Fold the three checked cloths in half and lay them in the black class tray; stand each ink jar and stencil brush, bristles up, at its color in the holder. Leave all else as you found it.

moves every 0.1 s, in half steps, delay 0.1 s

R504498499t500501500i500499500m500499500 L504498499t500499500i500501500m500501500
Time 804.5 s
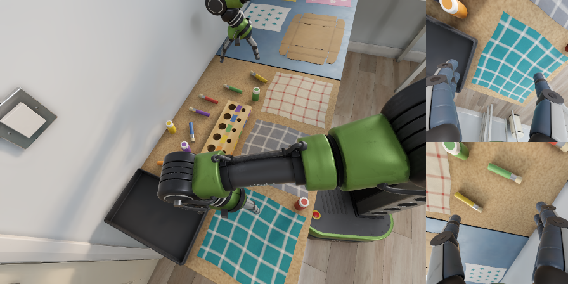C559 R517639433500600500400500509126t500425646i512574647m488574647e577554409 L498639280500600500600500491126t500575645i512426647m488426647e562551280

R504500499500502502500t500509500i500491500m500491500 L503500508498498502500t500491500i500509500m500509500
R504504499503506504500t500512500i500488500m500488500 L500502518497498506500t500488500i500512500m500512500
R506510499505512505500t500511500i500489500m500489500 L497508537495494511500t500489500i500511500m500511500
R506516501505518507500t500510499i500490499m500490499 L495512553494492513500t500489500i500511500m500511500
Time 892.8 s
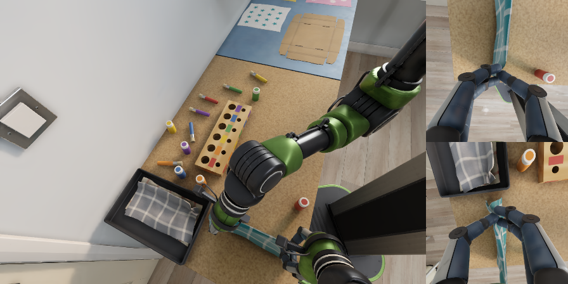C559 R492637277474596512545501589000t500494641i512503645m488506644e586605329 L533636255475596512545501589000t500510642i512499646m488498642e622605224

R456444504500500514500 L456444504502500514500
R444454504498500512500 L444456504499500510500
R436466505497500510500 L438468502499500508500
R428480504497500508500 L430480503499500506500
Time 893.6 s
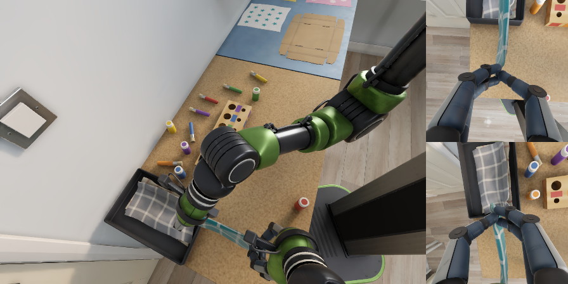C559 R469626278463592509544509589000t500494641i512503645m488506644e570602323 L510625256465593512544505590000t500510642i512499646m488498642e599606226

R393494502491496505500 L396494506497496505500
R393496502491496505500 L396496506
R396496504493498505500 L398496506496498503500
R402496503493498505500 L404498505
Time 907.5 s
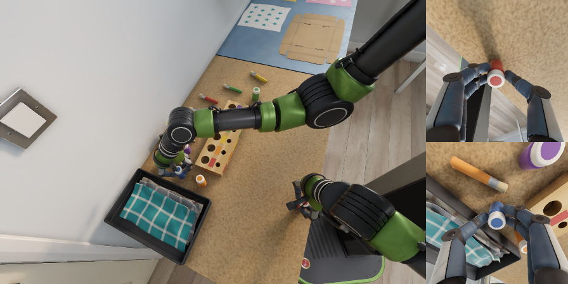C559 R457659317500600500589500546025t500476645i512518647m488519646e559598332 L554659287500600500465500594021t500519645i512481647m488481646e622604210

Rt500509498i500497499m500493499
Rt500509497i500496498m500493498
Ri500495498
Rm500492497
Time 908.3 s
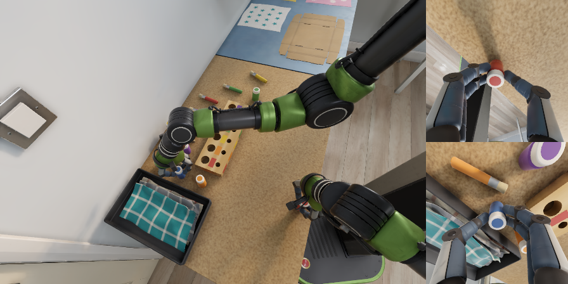C559 R457659317500600500589500546021t500479645i512518646m488517646e559598332 L554659287500600500465500594021t500519645i512481647m488481646e622604210

R502470502 L500478500
R502462502 L500470502
R505456503 L498466502
R507454507 L493464505
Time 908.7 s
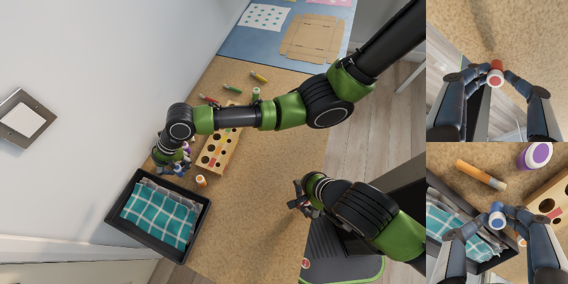C559 R457654317500600500589500546021t500479645i512518646m488517646e559599332 L554655287500600500465500594021t500519645i512481647m488481646e622604211

R517454518498500498500 L478464513498500500500
R530458530 L459466524498500498500
R544462544499502496500 L438468537
R556466555499504496500 L423470545498500498500
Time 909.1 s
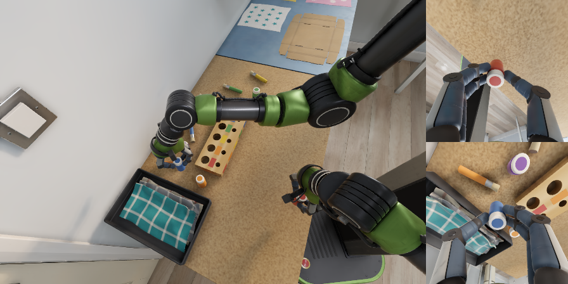C559 R461646321501600500589500545021t500479645i512518646m488517646e562600334 L547649291501600499465501594021t500519645i512481647m488481646e616605217

R559472563499504496500 L414476550
R561480566499504496500t500509497i500494498m500491497 L410480553498500500500
R559488565500504498500t500510497i500493498m500490497 L412488550
R557494565502506498500t500511497i500492498 L414492548
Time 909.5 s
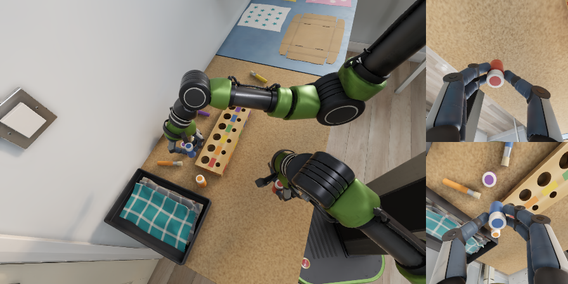C559 R471643332502600499590498543021t500479645i512518646m488517646e571603336 L532646300501600498465502594021t500519645i512481647m488481646e602606229

R556498567502506498500m500489497 L414496548
R556502569502508498500m500489496 L412498550
R556504571500508500500 L408500551
R559504575500510500500 L406500553
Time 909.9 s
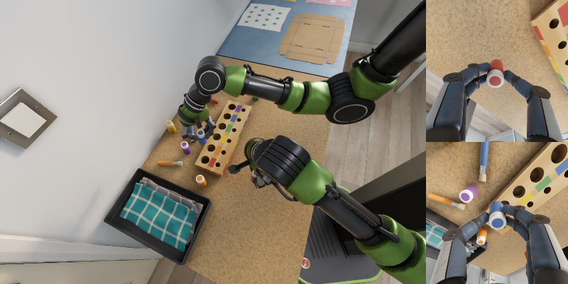C559 R479643343503600499592498540021t500479645i512518646m488517647e577604338 L518646307501600498465502594021t500519645i512481647m488481646e592604237

R559504575500510500500 L406498553
R557506575500510500500 L408498551
R554508571502508500500 L412500548
R550508568502508500500 L415500546
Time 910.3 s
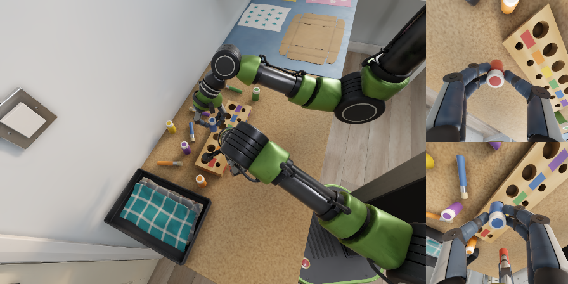C559 R489644356502600499594498534021t500479645i512517646m488517646e584605338 L502646317501600498465503594021t500519645i512481647m488481646e578599248

R545510563502506500500 L423500543
R540510559500506500500 L430500538
R535512550 L442502530
R528512543 L451504525
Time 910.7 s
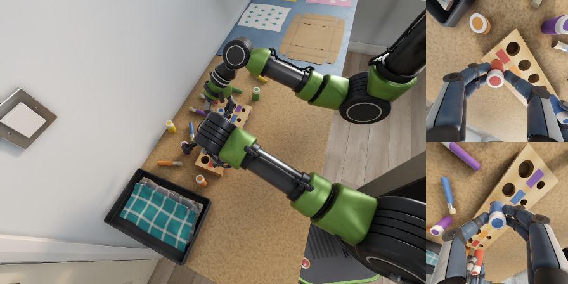C559 R497646368502600499595498530021t500479645i512517646m488517646e589606338 L487647325501600498465503594021t500519645i512481647m488481646e562588258

R523516533 L462510519
R518518526 L470516514
R513520518 L479518509
R510518513 L485518506
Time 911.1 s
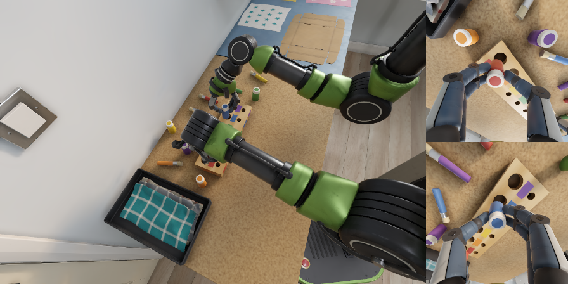C559 R500649373502600499595498530021t500479645i512517646m488517646e590606338 L481649328501600498465502594021t500519645i512481647m488481646e557583261

R507512509502500500500 L490514503
R505508505 L494510503
hold
hold
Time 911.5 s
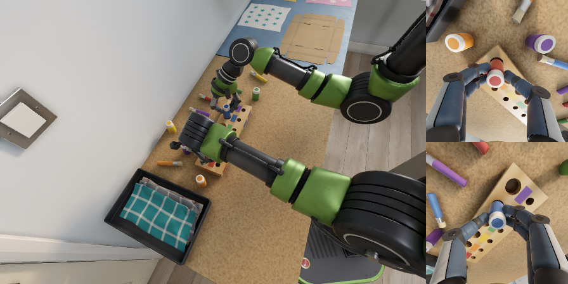C559 R500652375503600499595498530021t500479645i512517646m488517646e590606338 L479652329501600498465502594021t500519645i512481647m488481646e554580263

hold
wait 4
L503498495
hold
hold
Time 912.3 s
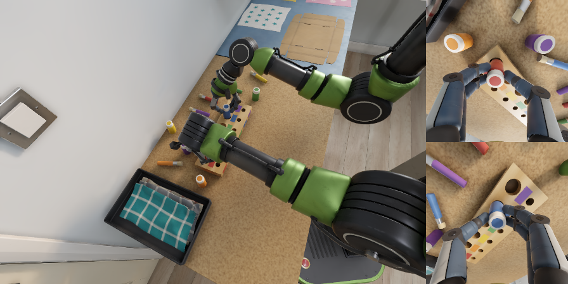C559 R500652375503600499595498530021t500479645i512517646m488517646e590606338 L479652329501600498465502594021t500519645i512481647m488481646e554580263

hold
R504498497 L500498498
R506500497
L500498498
hold
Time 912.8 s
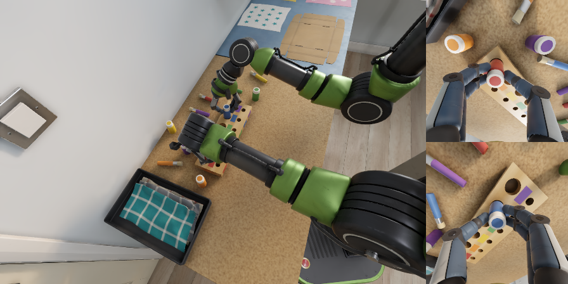C559 R501652375503600499595498530021t500479645i512517646m488517646e591606338 L479652329501600498465502594021t500519645i512481647m488481646e554580263

R502500498 L502500498
hold
R502502498 L502502498
R502502498 L502502500
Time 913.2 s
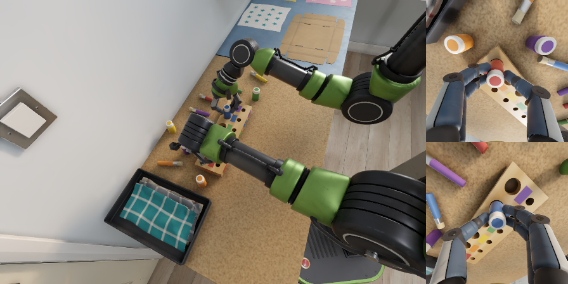C559 R501652375503600499595498530021t500479645i512517646m488517646e591606338 L479652328501600498465502594021t500519645i512481647m488481646e554580263

R502504498 L502504500
R502504500 Lt500489496i500511496m500511496
L502502498
hold
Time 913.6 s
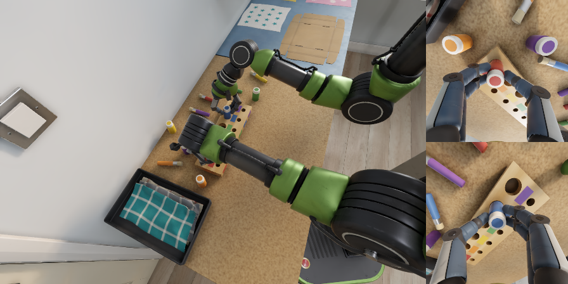C559 R501654375503600499595497530021t500479645i512517646m488517646e591606338 L479653329501600498465502594021t500519645i512481646m488481646e554579264

hold
hold
R502500498 L504500497
R502504498 L504504497
R502508498 L504508497
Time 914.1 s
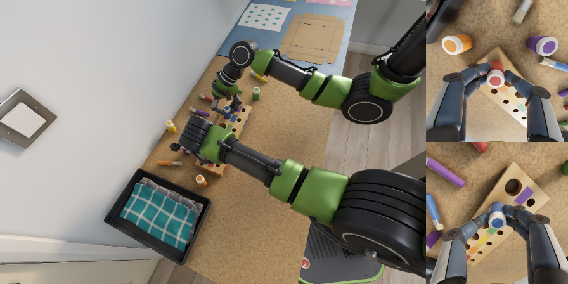C559 R501654375503600499595498530021t500479645i512517646m488517646e591606338 L479654328501600498465502594021t500519645i512481646m488481646e553579264

R502510498 L502510500
R502510498 L502510500
R502512498 L502510498
R502510498 L502508498
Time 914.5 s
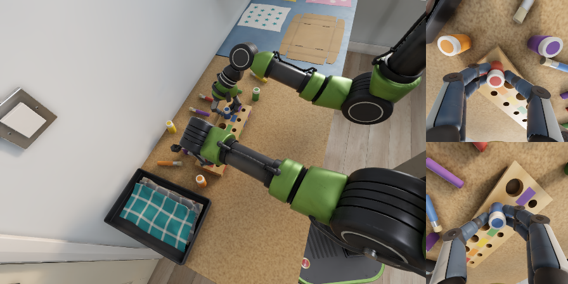C559 R501656375503600499595498530021t500479645i512517646m488517646e591606338 L479656329501600498465502594021t500519645i512481646m488481646e553579264

R502506498 L502506498
R502504500
L504502497
hold
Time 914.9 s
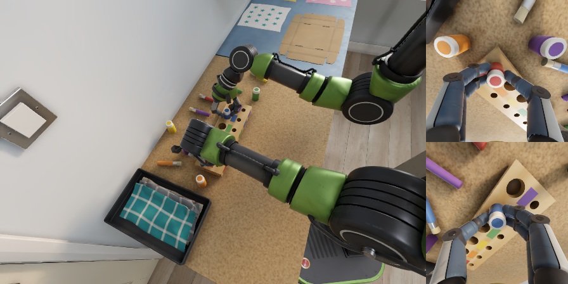C559 R501657375503600499595498530021t500479645i512517646m488517646e591606338 L479657328501600498465502594021t500519645i512481646m488481646e553578264

hold
hold
Rt500508498i500494498m500491497 Lt500492497i500508497m500508497
Rt500503499i500498499m500497499 Lt500497499i500503499m500503499
Rt500499500i500501500m500501500 Lt500501500i500499500m500499500
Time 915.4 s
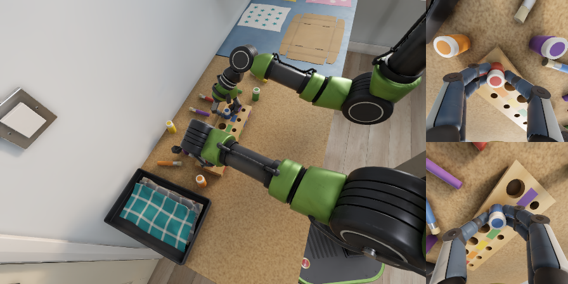C559 R501657375503600499595498530022t500479645i512517646m488517647e591606338 L479657328501600498465502594022t500520645i512481646m488481646e553578264

Rt500498500i500502500m500502500 Lt500502500i500498500m500498500
Rt500497500i500503500m500503500 Lt500503500i500496500m500496500
Rt500496500i500504500m500504500 Lt500504500i500496500m500496500
Rt500491500i500511500m500512500 Lt500509500i500491500m500491500
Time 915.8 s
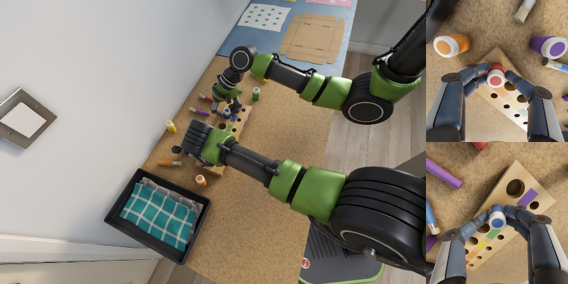C559 R501657375503600499595498530027t500476645i512520646m488520647e591606338 L479657328501600498465502594027t500522645i512479646m488478646e553578264

Rt500494500m500510500
Ri500507500
Rt500499500
hold
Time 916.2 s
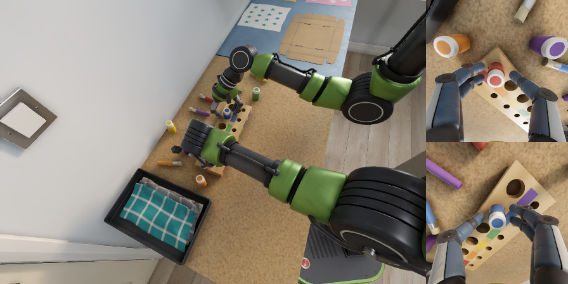C559 R501657375503600499595498530043t500470645i512530647m488530647e591606338 L479657328501600498465502594044t500531645i512470646m488470646e553578264

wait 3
R502496498 L502496500
R502490498 L502490500
R504484497 L502482498
R502472498 L502472498
R502464498 L504464497
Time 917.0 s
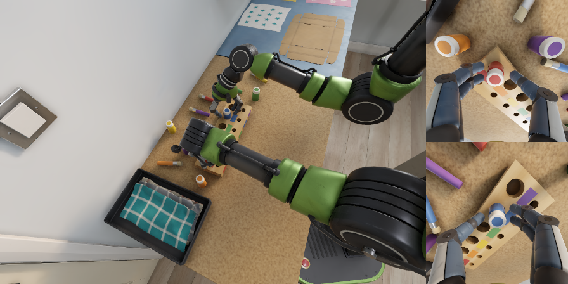C559 R501656375503600499595498530043t500470645i512530647m488530647e591606338 L479656329501600498465502594044t500531645i512470646m488470646e553579264

R499456496 L501458496
R495454493 L501456490
R486456484 L499460476
R472462473 L497466466
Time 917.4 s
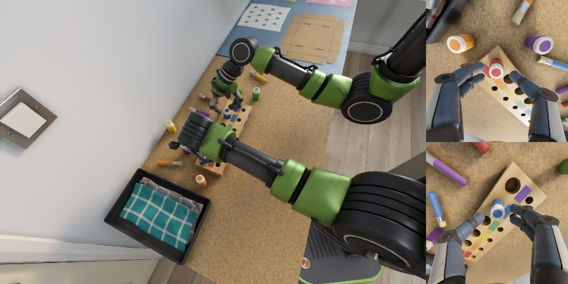C559 R500649374503600499595498530043t500470645i512530647m488530647e590606338 L479649328501600498465502594044t500531645i512470646m488470646e555581262

R461476463 L497476460
R450486458 L499488462
R441494451500498502500 L499496466500498500500
R432498445500496502500 L502500467
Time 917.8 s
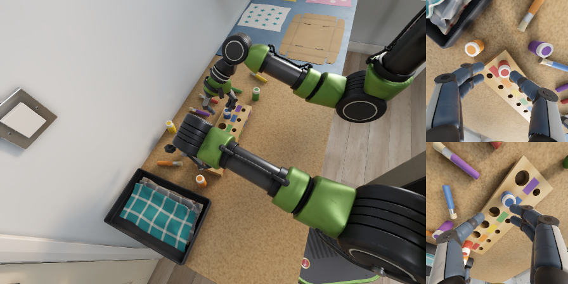C559 R493645369503600500595497530043t500470645i512530647m488530647e585605340 L478646322501600498465502594044t500531645i512470646m488470646e556584258

R421498440501492504500 L502500469500496500500
R416500435501492504500 L500500470502496502500
R416500433501490504500 L500502472502496502500
R420500434499490504500 L500502472502496502500
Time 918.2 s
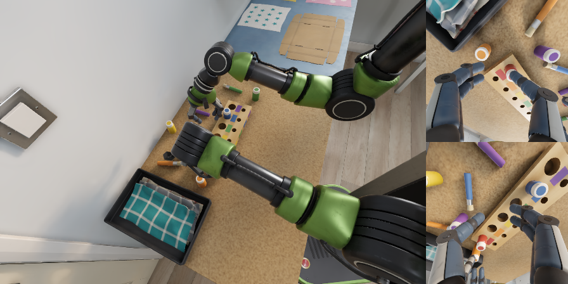C559 R481645360502600500594498534043t500469645i512530647m488530647e578604341 L478646317501600499464501593044t500531645i512470646m488470646e558586256

R427500439499492504500 L500502472502496500500
R438502442500492502500 L498502474500494500500
R449506448500492502500 L498506474500494500500
R462508455 L497508476
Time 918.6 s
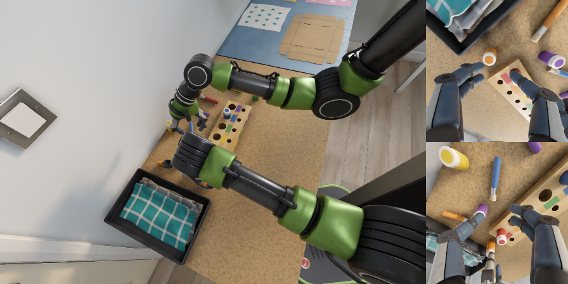C559 R468646349500600500592500538043t500469645i512530647m488530647e568602340 L477647313500600500461500592044t500531645i512470646m488470646e559588253

R471510464500494502500 L497510480500496500500
R480510470 L498510484500496500500
R487510480500496500500 L498508488500496500500
R494508485 L499506490
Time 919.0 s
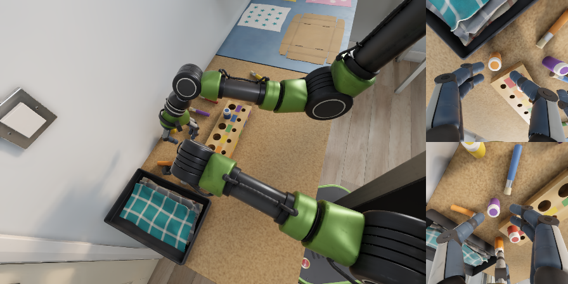C559 R461648343500600500591500542043t500469645i512530647m488530647e563600339 L476648309500600500459501591044t500531645i512470646m488470646e560589252

L501502494500498500500
R499500496
hold
hold
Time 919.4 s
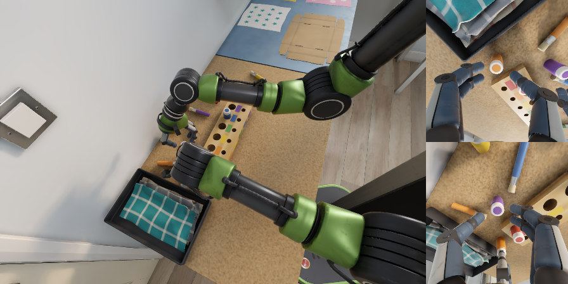C559 R460649341500600500590500543043t500469645i512530647m488530647e562600339 L476649308500600500457501590044t500531645i512470646m488470646e560589251

R502506498 L502506498
R502514498 L502516498
R502524498 L501524496
R502530498 L500530498
R502534498 L500532498
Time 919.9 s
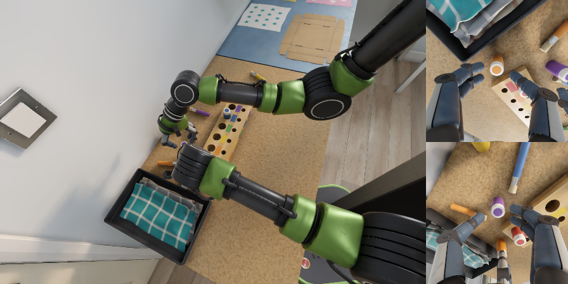C559 R460651341500600500590500543043t500469645i512530647m488530647e562600339 L476652308501600499457501590044t500531645i512470646m488470646e559589251

R502532498500500502500 L502532498500500502500
R502528500 L502528498
R502522500 L502522498
L502514498
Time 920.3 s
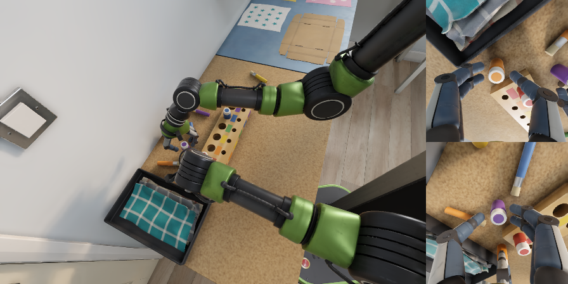C559 R460657341500600500590500543043t500469645i512530647m488530647e562600339 L476657308500600499457501590044t500531645i512470646m488470646e559589251

R502504498
R502500498
hold
hold
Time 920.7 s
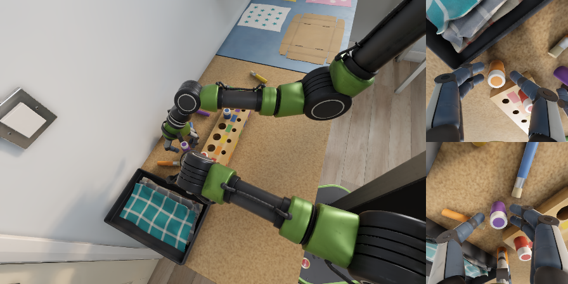C559 R460659341500600500590500543043t500469645i512530647m488530647e562600339 L476659308500600500457500590044t500531645i512470646m488470646e559588252

hold
Rt500505500i500495500m500495500 Lt500495500i500505500m500504500
hold
Rm500495500 Lm500504500
Rt500505500i500495500m500495500 Lt500496500i500505500m500504500
Rt500505500i500495500m500495500 Lt500496500i500505500m500504500
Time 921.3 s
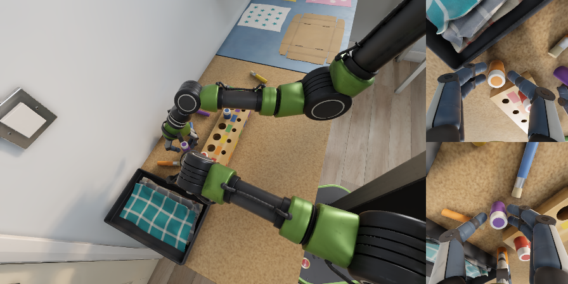C559 R460659341500600500590500543033t500475645i512525646m488525647e562600339 L476659308500600500457500590034t500526645i512475646m488474646e559588251

Ri500495500m500495500 Lt500496500m500504500
Rt500505500i500495500m500495500 Lt500496500i500505500m500504500
Rt500504500i500495500m500495500 Lt500496500i500505500m500504500
Rt500499500i500495500m500495500 Lt500496500m500504500
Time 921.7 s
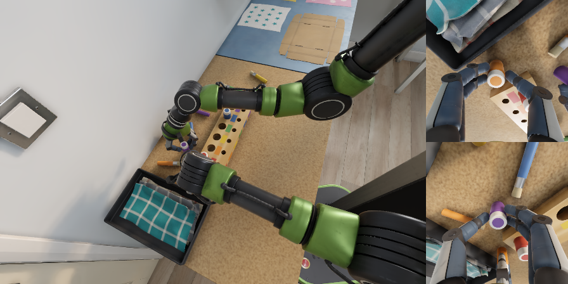C559 R460659341500600500590500543024t500479646i512520647m488520647e562600339 L476659308500600500457500590025t500522645i512480647m488479646e559588251

Rt500503499i500498499m500498499 Lt500501500i500499500m500504500
Rt500508497i500495498m500495498 Lt500499500i500501500m500500501
Rt500514495i500493497m500492497 Lt500494498i500505498m500503499
Rt500514495i500491497m500491497 Lt500488496i500509497m500506497
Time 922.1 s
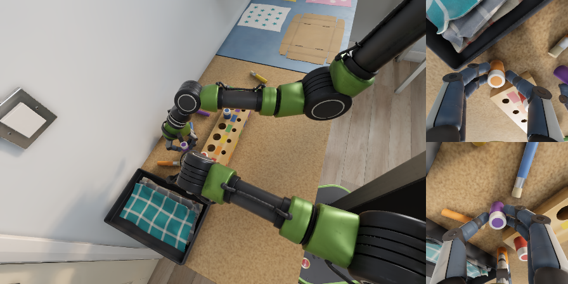C559 R460659341500600500590500543022t500480645i512519646m488519647e562600339 L476659308500600500457500590024t500521646i512481647m488480647e559588251

Ri500490497m500490497 Lt500490497i500508498m500506498
Lm500507498
hold
hold
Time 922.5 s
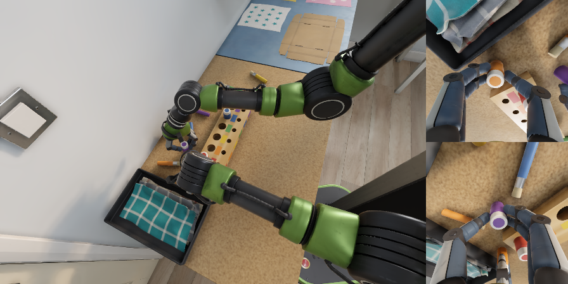C559 R460659341500600500590500543021t500481645i512519646m488519647e562600339 L476659308500600500457500590022t500519645i512481647m488480646e559588251

R502490500 L502488498
R502482500 L502480498
R504470501 L502466498
R504460501 L502458500
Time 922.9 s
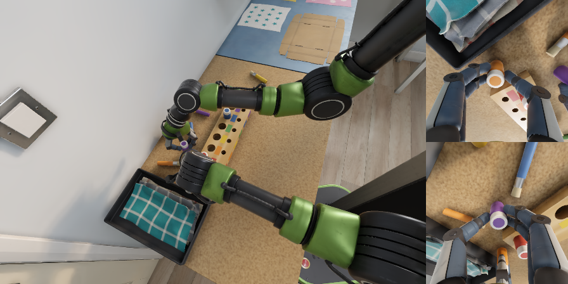C559 R460657341500600500590500543021t500481645i512519646m488519647e562600339 L476657308500600500457500590022t500520645i512481647m488480646e559589251

R507454505 L502450500
R507452509 L504450499
R515456522 L508454501
R523460533500502498500 L515460506
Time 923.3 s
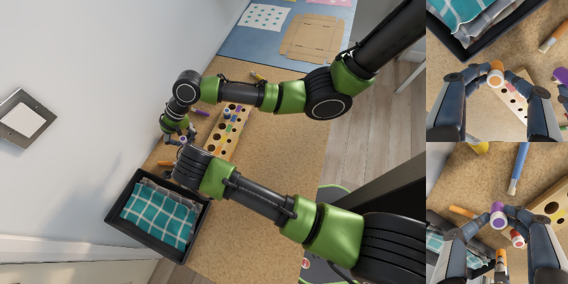C559 R461650342499600500590500543021t500481645i512519646m488519647e563600339 L476650308500600500457500590022t500520645i512481647m488480646e560589251

R537464551 L522464513500502500500
R547466566502504498500 L529468520498504500500
R557470579502506498500 L534472528498504500500
R562474584501508496500 L537476531498504500500
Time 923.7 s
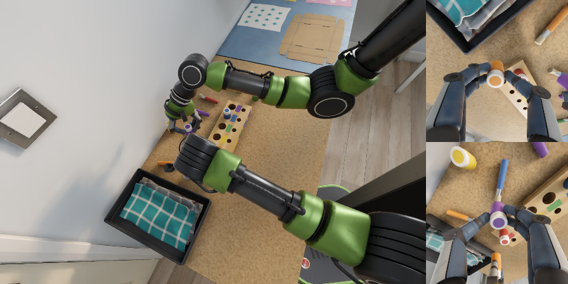C559 R467644352500600500591500541021t500481645i512519646m488519647e566601341 L479644311500600499458501591022t500520645i512481647m488480646e562590251

R564482586501508496500 L535482534
R564486582502508498500 L531488536498502500500
R563494576502508498500 L526492541
R564498572502508500500 L521496548
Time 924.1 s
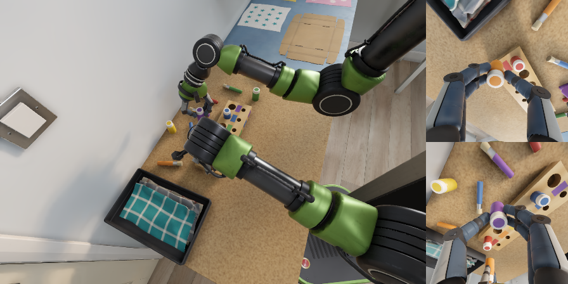C559 R477642367502600501593498537021t500481645i512519646m488519647e572603343 L485641317499600498460502592022t500520645i512481647m488480646e564591253

R568502571502510498500 L515500554500498500500
R574504573500514500500 L510502561
R576506568500514500500 L507504564500496500500
R575508561500514500500 L503506564
